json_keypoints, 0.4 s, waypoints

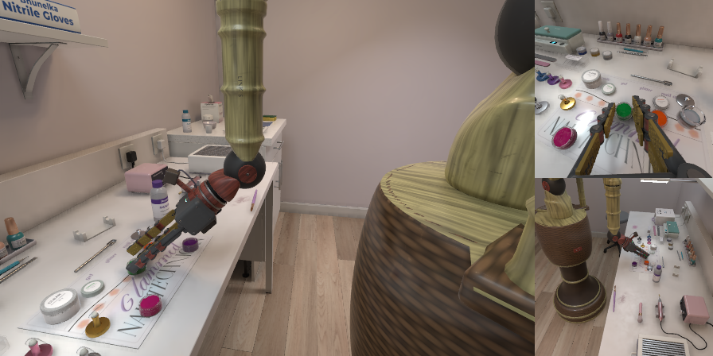R 488 364 37, 31 72 -63, 92 -39 1, 34. Camera -33 423 373, 77 -55 -34, -58 -82 0
{"arm": {"points": [451.0, 278.6, 112.7, 463.1, 375.0, 37.3, 512.8, 353.8, 37.5]}}

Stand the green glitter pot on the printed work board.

{"arm": {"points": [451.0, 278.0, 105.0, 466.0, 373.7, 29.9, 511.3, 354.4, 30.5]}}
